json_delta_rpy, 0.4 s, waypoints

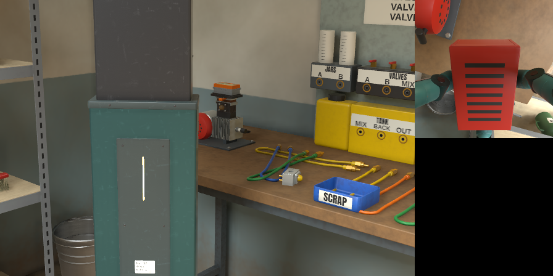R 516 23 181, 0 0 -100, -64 76 0, 62, tips 0 -39 152, 35 20 152, -34 19 152. Base. Camera -1410 -169 505, 97 2 -24, 3 -100 1

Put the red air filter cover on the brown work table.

{"arm": {"position": {"x": -5.6, "y": 30.9, "z": -97.3}, "rotation": {"roll": 0.5, "pitch": -0.2, "yaw": 9.1}, "grip": 0.32, "thumb": {"thumb_x": 0.0, "thumb_y": 23.8, "thumb_z": -8.2}, "index": {"index_x": -30.8, "index_y": -17.6, "index_z": -13.3}, "middle": {"middle_x": 29.0, "middle_y": -16.0, "middle_z": -12.0}}, "base": {"forward": 0.3, "left": 0.0, "turn_left": 0.0}}
